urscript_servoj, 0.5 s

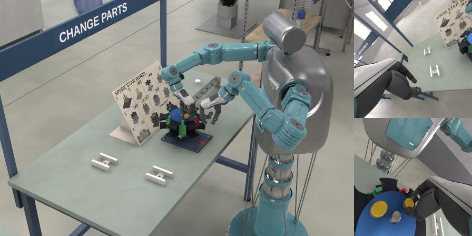R joints 89 13 -91 57 123 -87 -94, 480 -45 159, 0 0 -100, -72 69 -1, 11, tips 13 27 124, 18 63 125, 6 45 63. L joints 114 76 -81 132 82 -87 55, 402 300 346, 0 0 -100, -100 0 0, 6, tips 15 -32 124, 16 -62 125, 6 -44 74. Torso joints 371. Base. Camera 541 1841 1348, -1 -84 -54, -100 0 1
servoj([1.5476, 0.2257, -1.5796, 1.0017, 2.1433, -1.5208, -1.6387]) # right
rq_move(225) # right
set_thumb([0.013, 0.027, 0.124]) # right
set_index([0.018, 0.063, 0.125]) # right
set_middle([0.006, 0.045, 0.063]) # right
servoj([1.9857, 1.3299, -1.4058, 2.2973, 1.4258, -1.5196, 0.9686]) # left
rq_move(239) # left
set_thumb([0.015, -0.032, 0.124]) # left
set_index([0.016, -0.062, 0.125]) # left
set_middle([0.006, -0.044, 0.074]) # left
set_torso([0.371])
set_base([0.000, 0.000, 0.0000])

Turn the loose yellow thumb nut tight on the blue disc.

servoj([1.5636, 0.4707, -1.6250, 1.4084, 2.0412, -1.0621, -1.0050]) # right
rq_move(255) # right
set_thumb([0.022, 0.054, 0.114]) # right
set_index([0.020, 0.035, 0.113]) # right
servoj([1.9850, 1.3297, -1.4065, 2.2992, 1.4242, -1.5198, 0.9705]) # left
set_middle([0.006, -0.044, 0.073]) # left
set_torso([0.372])
set_base([0.000, 0.000, -0.0001])
